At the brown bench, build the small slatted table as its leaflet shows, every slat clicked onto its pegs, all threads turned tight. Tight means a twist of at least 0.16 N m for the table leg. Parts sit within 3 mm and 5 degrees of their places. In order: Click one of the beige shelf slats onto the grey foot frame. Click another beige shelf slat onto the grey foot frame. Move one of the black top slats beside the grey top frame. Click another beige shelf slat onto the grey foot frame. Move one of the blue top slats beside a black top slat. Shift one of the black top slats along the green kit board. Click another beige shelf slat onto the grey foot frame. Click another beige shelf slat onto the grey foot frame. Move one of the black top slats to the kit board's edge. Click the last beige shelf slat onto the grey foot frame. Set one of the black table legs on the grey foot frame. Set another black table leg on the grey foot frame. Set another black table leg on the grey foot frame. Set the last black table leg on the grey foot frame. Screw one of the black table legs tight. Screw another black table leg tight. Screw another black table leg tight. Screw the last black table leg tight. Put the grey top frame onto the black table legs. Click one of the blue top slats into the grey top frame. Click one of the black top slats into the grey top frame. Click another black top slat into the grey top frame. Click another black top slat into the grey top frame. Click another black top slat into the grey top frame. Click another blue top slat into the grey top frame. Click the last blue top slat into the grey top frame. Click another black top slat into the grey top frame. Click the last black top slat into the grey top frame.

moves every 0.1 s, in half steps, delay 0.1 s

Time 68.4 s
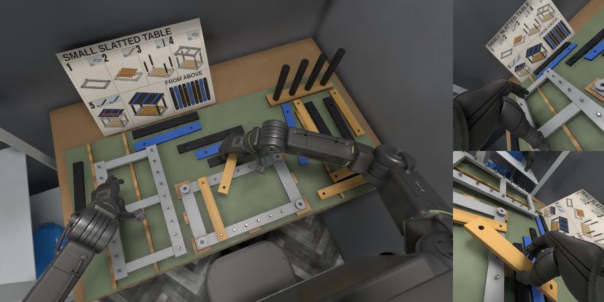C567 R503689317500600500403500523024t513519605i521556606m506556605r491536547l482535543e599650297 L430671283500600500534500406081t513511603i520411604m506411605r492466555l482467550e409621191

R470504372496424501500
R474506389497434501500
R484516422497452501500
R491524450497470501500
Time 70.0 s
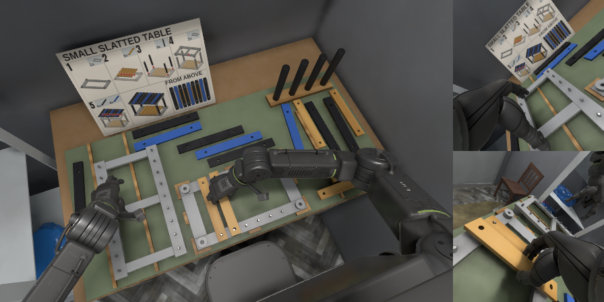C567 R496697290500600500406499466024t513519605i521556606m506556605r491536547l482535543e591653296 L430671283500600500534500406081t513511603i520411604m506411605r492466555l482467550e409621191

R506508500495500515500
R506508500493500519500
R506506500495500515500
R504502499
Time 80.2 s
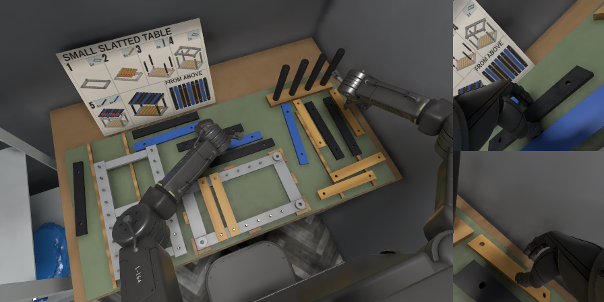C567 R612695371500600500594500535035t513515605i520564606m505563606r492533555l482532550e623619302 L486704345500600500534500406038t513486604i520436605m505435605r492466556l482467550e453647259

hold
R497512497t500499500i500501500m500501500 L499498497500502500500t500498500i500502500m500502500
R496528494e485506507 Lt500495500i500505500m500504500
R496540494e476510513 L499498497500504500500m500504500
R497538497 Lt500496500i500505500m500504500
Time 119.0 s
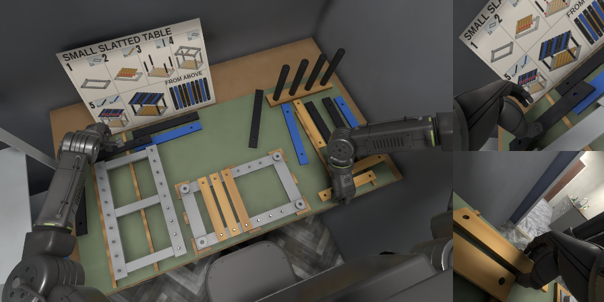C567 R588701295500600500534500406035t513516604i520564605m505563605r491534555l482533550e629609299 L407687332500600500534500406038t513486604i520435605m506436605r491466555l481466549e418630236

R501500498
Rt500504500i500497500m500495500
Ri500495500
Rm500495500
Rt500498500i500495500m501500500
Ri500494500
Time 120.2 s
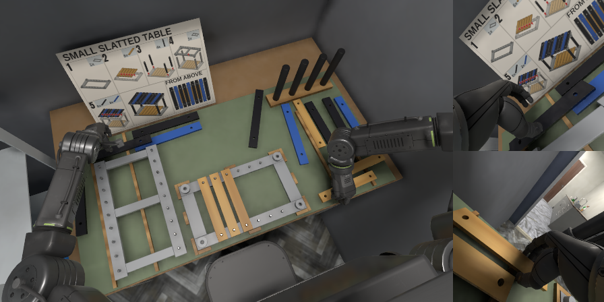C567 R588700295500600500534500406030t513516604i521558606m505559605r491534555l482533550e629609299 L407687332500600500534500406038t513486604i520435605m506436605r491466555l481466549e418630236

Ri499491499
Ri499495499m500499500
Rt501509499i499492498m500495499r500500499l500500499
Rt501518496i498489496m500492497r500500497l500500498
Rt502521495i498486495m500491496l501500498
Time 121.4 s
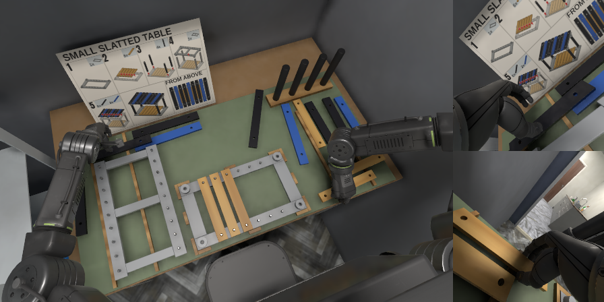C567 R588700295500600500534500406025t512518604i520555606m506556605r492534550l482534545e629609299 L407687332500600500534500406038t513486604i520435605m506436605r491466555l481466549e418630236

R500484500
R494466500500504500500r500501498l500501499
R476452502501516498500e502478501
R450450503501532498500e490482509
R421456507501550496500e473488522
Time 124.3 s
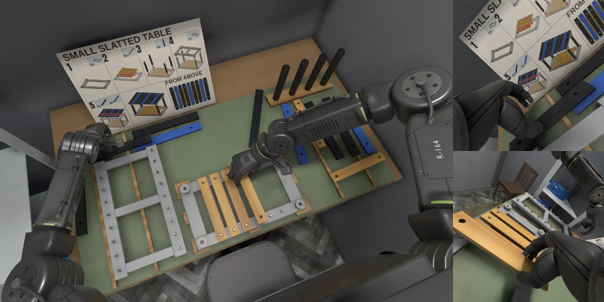C567 R512691303503600493404500471025t512518604i520555606m506556605r492536547l481536543e593603316 L407687332500600500534500406038t513486604i520435605m506436605r491466555l481466549e418630235

R502532494e508538496
R503516497500502506500e517538493
R505510498498500510500e534544489
R507510498495500515500e544552484
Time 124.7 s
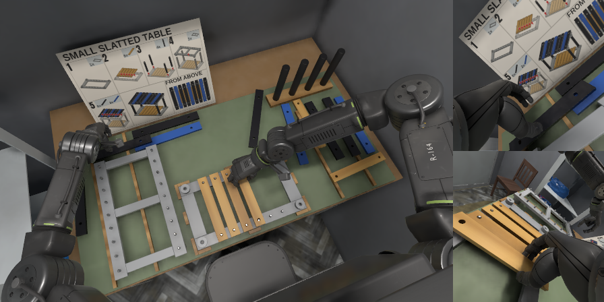C567 R512697303501600494404499473025t512518604i520555606m506556605r492536547l481536543e593609315 L407687332500600500534500406038t513486604i520435605m506436605r491466555l481466549e418630235

R507508498493500519500e543554482
hold
R504502499
Rt504521494
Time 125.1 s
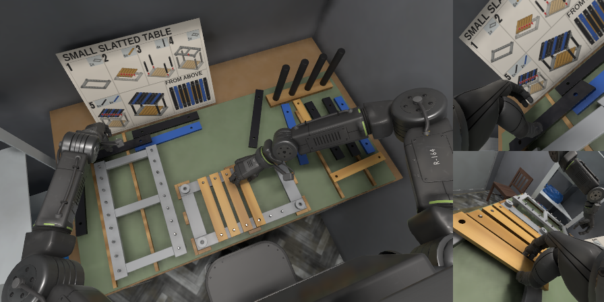C567 R513698303492599491404490473025t512518604i520555606m506556605r492536547l481536543e600617313 L407687332500600500534500406038t513486604i520435605m506436605r491466555l481466549e418630235

hold
R501498498
hold
Rt502511498i499493498m499496499
R501500498t499500500i500499500m500499500
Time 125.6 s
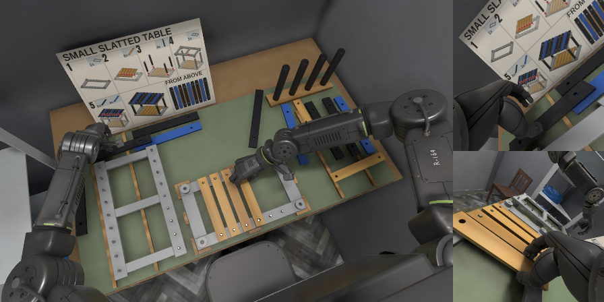C567 R513699303492599491404489473025t513518604i520555606m506556605r492536547l481536543e600617312 L407687332500600500534500406038t513486604i520435605m506436605r491466555l481466549e418630235

Rt500499500i500501500m500501500
Rt500499500i500502500m500502500
R501494498t501499500i500502500m500502500
R501488498503498497500t500498500i500503500m500503500
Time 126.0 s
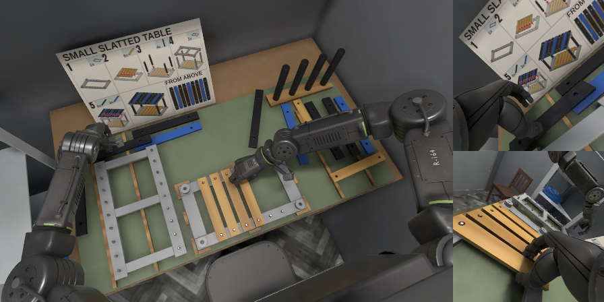C567 R513699303492599491404489473029t512516604i521557606m505558605r492536547l481536543e600618312 L407687332500600500534500406038t513486604i520435605m506436605r491466555l481466549e418630235

R502482494507496492500t500497500i499508499m500505500r500499503l500499503
R505480491509494486500t500499500i499506499e476458513
R515482482512494483500r500499506e481460510
R530488470513494481500t500501500r500500504l501499504e499474504
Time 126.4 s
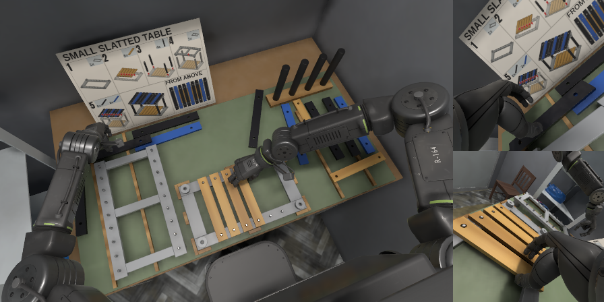C567 R513696303496600494405495471037t512514604i520564605m506563605r492535549l481535545e598613314 L407687332500600500534500406038t513486604i520435605m506436605r491466555l481466549e418630235

R542496460513494481500r500500502l501499503e513488498
R548502456512494483500r500500502e519504494
R543508463511496487500l500500501
R529512474507496492500r500500502l500500501
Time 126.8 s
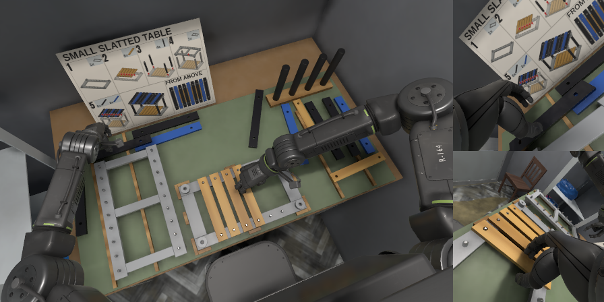C567 R520696297507600502406507467037t512515604i520564605m506563605r492535553l482534548e600610314 L407687332500600500534500406038t513486604i520435605m506436605r491466555l481466549e418630235

R513514488
R504518495r500499501
R501520496l500499501
R503522499
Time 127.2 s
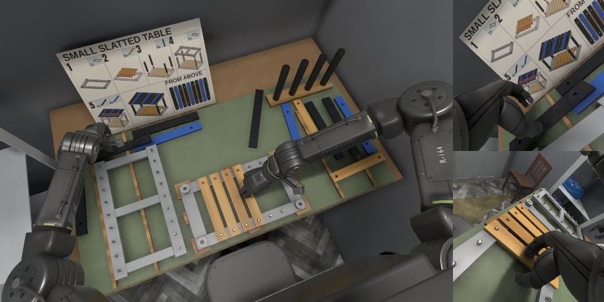C567 R522697295509600504406509466035t512515604i520563605m505563605r492534555l482533549e601612313 L407687332500600500534500406038t513486604i520435605m506436605r491466555l481466549e418630236

R504524499m500502501
hold
Ri501504502m500504502
Rm500505502
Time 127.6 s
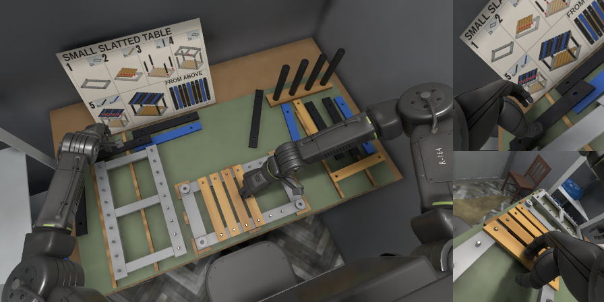C567 R521698294507600503406508466033t512515604i519561604m505561604r492534555l482533550e601612313 L407687332500600500534500406038t513486604i520435605m506436605r491466555l481466549e418630236

Ri501505502
Ri502506502m500506502
R508516501i502508502m500508502
R512498502502502494500m500509502
R520480503501506496500i502509502m500509502
R550470510501522498500i502508502
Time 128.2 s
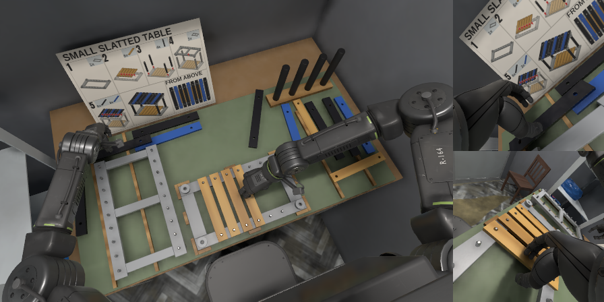C567 R522698295508600503406508467035t512515604i520562605m505563605r492534555l482533550e601612313 L407687332500600500534500406038t513486604i520435605m506436605r491466555l481466549e418630236

R585466518500542500500i501503501
R623472525499560502500i499496499m500497499
R645482529499570504500m500495499
R656488533501576504500i499496499
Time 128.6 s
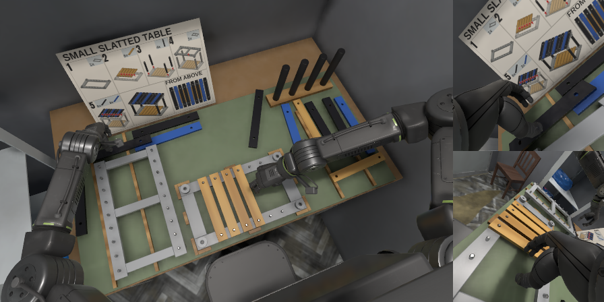C567 R533693298508600502401509485041t512515604i521568607m505569606r492534555l482533550e617611307 L407687332500600500534500406038t513486604i520435605m506436605r491466555l481466549e418630235

R657490536501578504500
R657492536501580504500
R657490536502578505500
R658490534503578503500
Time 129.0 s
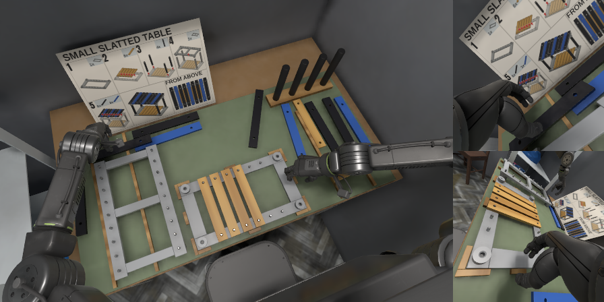C567 R559691304505600498404505529037t512515604i520565606m505565605r492534555l482533550e643610285 L407686332500600500534500406038t513486604i520435605m506436605r491466555l481466549e418630236

R660490535503578503500
R659490536503580503500e546476372 Le502500501
R655492535503578503500e533486380
R642494532503572503500e522494397
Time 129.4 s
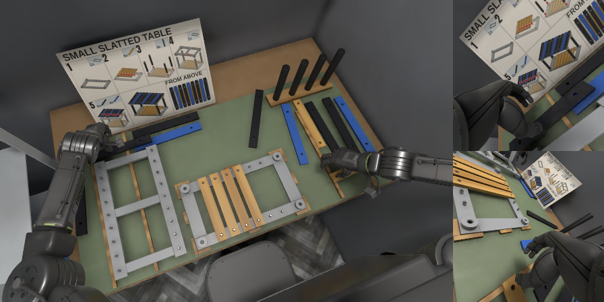C567 R585690310501600498427502568037t512515604i520565606m505565605r492534555l482533550e655604262 L407686332500600500534500406038t513486604i520435605m506436605r491466555l481466549e418630236

R625498526504562501500
R589510519502546501500
R555520512503528499500
R526520505
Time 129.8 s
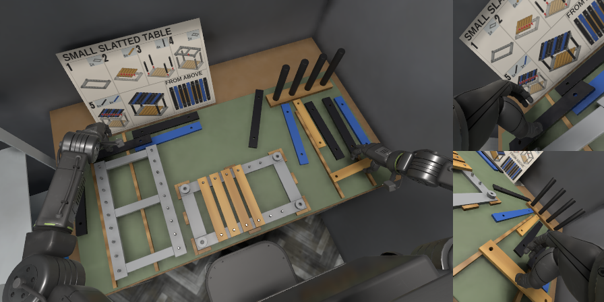C567 R606689314499600500456500590037t512515604i520565606m505565605r492534555l482533550e658603247 L407686332500600500534500406038t513486604i520435605m506436605r491466555l481466549e418630236

R510512502
hold
R499500497
R499500497500500500500
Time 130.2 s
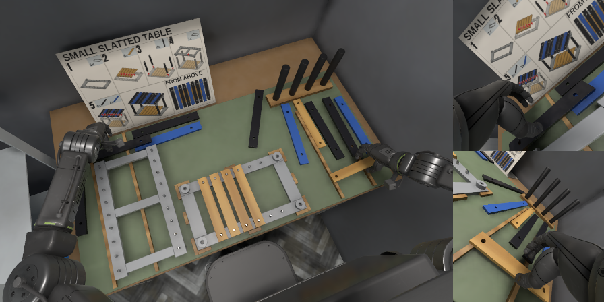C567 R610692315500600500462500592037t512515604i520565606m505565605r492534555l482533550e658605247 L407687332500600500534500406038t513486604i520435605m506436605r491466555l481466549e418630236

hold
hold
R497516497m500499500
R497534497e496508528
R497546497e494508540
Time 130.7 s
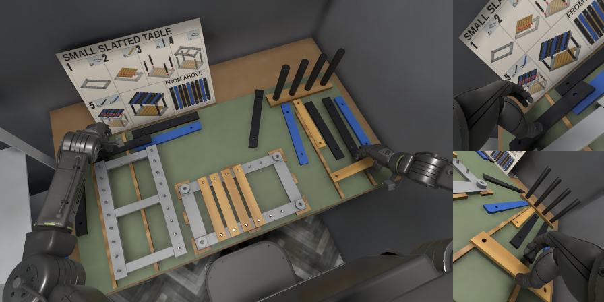C567 R609693315500600500462500592037t512515604i520565606m505564605r492534555l482533550e658605247 L407687332500600500534500406038t513486604i520435605m506436605r491466555l481466549e418630236

R499546497e493506542
R499532497
hold
hold
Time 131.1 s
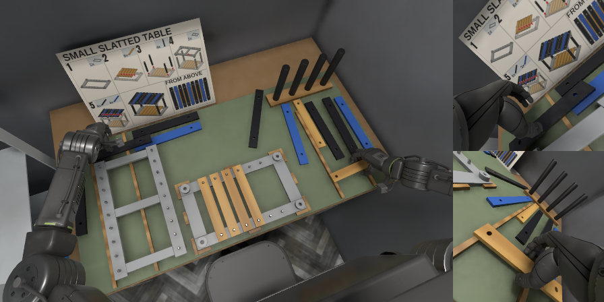C567 R609700315499600500461500592037t512515604i520565606m505564605r492534555l482533550e657606253 L407687332500600500534500406038t513486604i520435605m506436605r491466555l481466549e418630236

hold
hold
hold
Rt500504500i500495500m500495500
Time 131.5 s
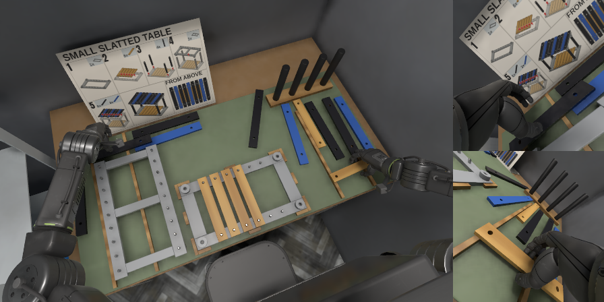C567 R609701315500600500462500592037t512515604i520565606m505564605r492534555l482533550e657607253 L407687332500600500534500406038t513486604i520435605m506436605r491466555l481466549e418630236

Rt500505500
Ri500494500m500495500
Rt500504500i500494500m500494500
Rt500499500i500494500m500499500
